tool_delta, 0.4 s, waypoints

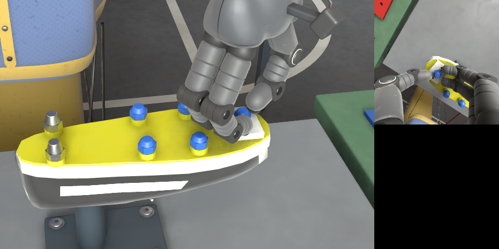R 75 394 522, 0 100 0, -67 0 -74, 20, tips 0 -22 158, 15 21 160, -15 20 160. Camera 568, 2 61 79, 100 -4 0

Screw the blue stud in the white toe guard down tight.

R498499500500500428498t500503501i500498500m500498500
